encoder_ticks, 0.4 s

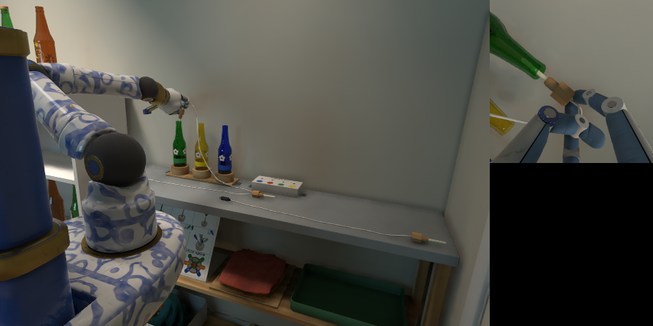R joints -87 65 -91 112 132 31 -74, 657 234 272, 94 11 -33, 32 5 95, 17, tips 0 28 102, 9 6 147, -9 5 147. Torso joints 463. Base. Camera -408 -462 424, 89 36 -28, 38 -92 2
1056,2791,1010,3320,3555,2400,1208,17,0,28,102,9,6,147,-9,5,147,463,0,0,2048

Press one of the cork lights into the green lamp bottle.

1044,2805,1011,3333,3572,2402,1205,15,0,28,101,8,2,146,-9,5,146,462,0,0,2048
